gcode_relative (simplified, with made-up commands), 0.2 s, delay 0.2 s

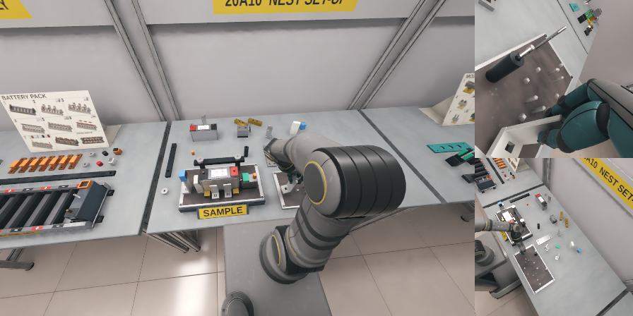R 310 -112 110, -18 0 -98, -1 -100 0, 2, tips 11 31 105, 19 44 105, 4 47 106. Base. Head -6 53. Camera 13 151 691, 60 -6 -80, -10 -100 0

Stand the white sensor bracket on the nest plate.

G91 G1 X-0.1 Y-0.3 Z-0.2 A-0.4 B0.3 C-2.7 S0.0
